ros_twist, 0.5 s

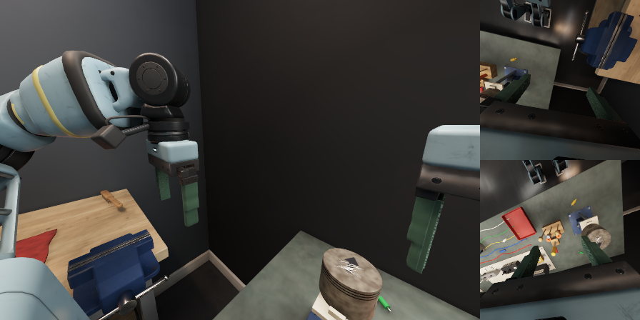R 404 -4 395, 4 -3 -100, 15 99 -2, 80. L 301 350 367, 0 0 -100, 0 100 0, 110. Base. Head 46 14. Camera 199 67 519, 67 70 -24, 72 -69 0

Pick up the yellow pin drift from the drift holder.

right_twist: {linear: {x: 0.145, y: -0.094, z: -0.166}, angular: {x: -0.08, y: -0.18, z: -0.54}}
right_gripper: {position: 0.055}
left_twist: {linear: {x: 0.000, y: 0.000, z: 0.000}, angular: {x: 0.00, y: 0.00, z: 0.00}}
left_gripper: {position: 0.110}
cmd_vel: {linear: {x: 0.000, y: 0.000}, angular: {z: 0.000}}
head: {pan: 0.00, tilt: 0.00}
